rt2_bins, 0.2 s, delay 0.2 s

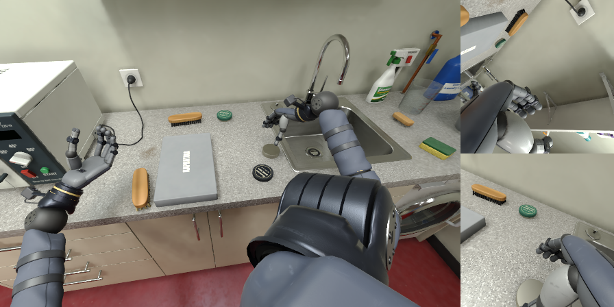R 330 -631 103, 27 29 -92, 79 -62 4, 89, tips 15 -5 124, 21 98 126, 4 99 125, -12 99 121, -28 99 105. L 624 -173 254, 13 -49 86, -18 85 50, 45, tips 15 -17 124, 21 -77 126, 4 -77 125, -12 -78 122, -28 -80 109. Camera 99 -66 566, 43 -58 -69, -80 -60 0

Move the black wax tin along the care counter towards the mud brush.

0 127 128 124 127 128 128 20 128 128 128 128 128 128 128 128 128 128 128 128 128 128 128 128 128 128 128 128 128 134 128 128 128 128 128 128 128 128 128 128 128 128 128 128 128
